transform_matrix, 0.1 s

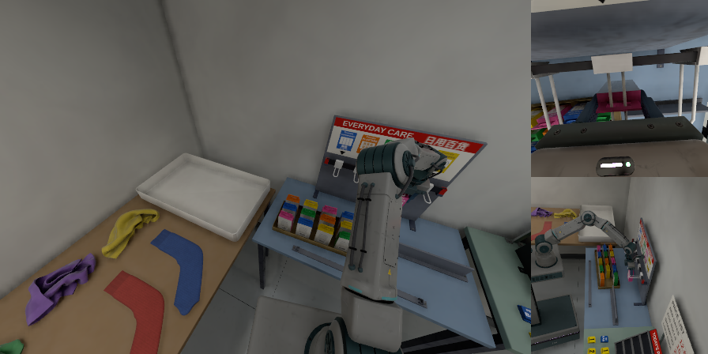R 642 -289 209, 13 -3 -99, -24 -97 0, 65. Base. Camera 5 166 816, 72 14 -68, 20 -98 0
matrix: 0.962 -0.239 0.130 0.642 -0.236 -0.971 -0.034 -0.289 0.134 0.002 -0.991 0.209; gripper: 0.065
base: 0.000 0.000 0.000

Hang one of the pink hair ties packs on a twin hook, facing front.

matrix: 0.962 -0.239 0.129 0.642 -0.236 -0.971 -0.034 -0.289 0.134 0.002 -0.991 0.209; gripper: 0.079
